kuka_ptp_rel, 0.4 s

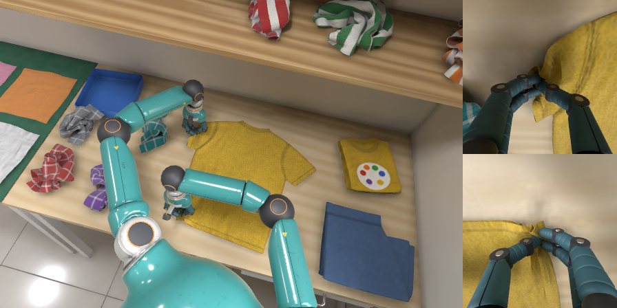R joints 134 -5 -77 76 97 -88 5, 282 254 795, -2 -2 -100, -24 97 -2, 0, tips 0 -5 142, 12 7 144, -12 8 144. L joints 110 83 -79 78 -81 85 -57, 588 409 795, 0 0 -100, 22 -98 0, 0, tips 0 4 142, 12 -6 144, -12 -6 144. Torso joints 311. Base. Camera -13 -64 1842, 48 24 -84, 53 -85 6

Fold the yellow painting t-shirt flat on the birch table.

R: PTP_REL {A1 0.06, A2 0.25, A3 0.15, A4 0.65, A5 -0.13, A6 0.11, A7 0.42}
L: PTP_REL {A1 0.56, A2 0.09, A3 0.03, A4 0.48, A5 -0.50, A6 0.64, A7 0.62}
L: SET_middle({middle_x 0.0, middle_y 0.9, middle_z -0.3})
